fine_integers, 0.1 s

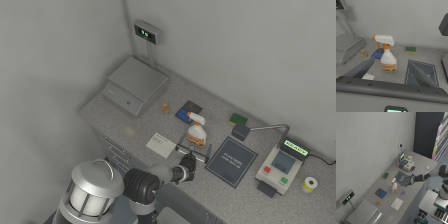R 536 153 223, 80 30 -52, 25 -95 -17, 128. Camera -57 -220 1566, 40 37 -84, 61 -79 -6
53554,15288,22324,-25163,-1982,-13662,12800

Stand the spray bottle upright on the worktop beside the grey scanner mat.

54266,17909,16114,-26000,-2221,-13653,12800
